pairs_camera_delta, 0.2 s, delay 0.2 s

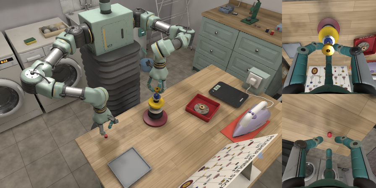R -195 184 1078, 0 73 68, -89 32 -34, 37, tips 0 -27 147, 23 13 147, -23 13 147. L 89 -26 1070, 0 73 68, 41 -62 67, 27, tips 0 20 145, 21 -12 146, -16 -10 146. Base. Camera 941, 0 -73 -68

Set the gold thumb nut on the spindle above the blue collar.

R: position x=+0 y=+0 z=+0 grip=+1 thumb thumb_x=+0 thumb_y=+0 thumb_z=+0 index index_x=+0 index_y=+0 index_z=+0 middle middle_x=+0 middle_y=+0 middle_z=+0 | L: position x=+0 y=+16 z=+14 grip=-15 thumb thumb_x=+1 thumb_y=-24 thumb_z=-13 index index_x=-35 index_y=+18 index_z=-25 middle middle_x=+35 middle_y=+16 middle_z=-27 | base forward=+0 left=+0 turn_left=+0.0
